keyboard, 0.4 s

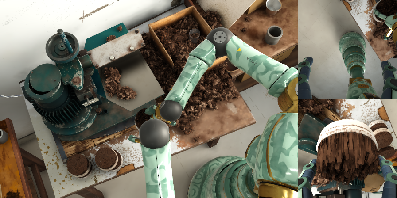R -67 1102 366, -45 88 14, -30 0 -95, 75, tips 0 -43 98, 0 42 98. L -28 875 198, 0 100 0, 33 0 94, 83, tips 0 50 96, 0 -49 97. Camera 1341, -5 93 37, 100 6 0

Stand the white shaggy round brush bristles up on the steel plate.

R> a3 r30 w76 q5 x15 L> w1
